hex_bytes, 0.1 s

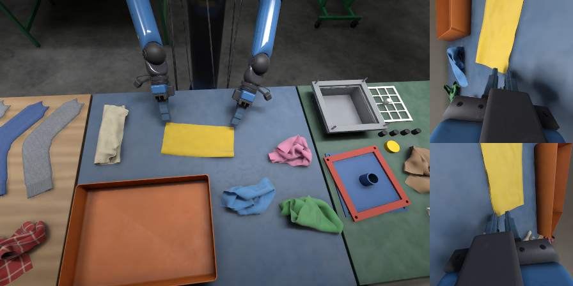R -153 667 388, 13 70 -71, 0 -71 -70, 18. L 118 668 378, -32 67 -67, 1 71 71, 18. Base. Camera 704, 5 92 39, 100 -6 0

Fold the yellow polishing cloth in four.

7FF80D7EA81A80780BCF38007FC7F5800800800CF3800800800
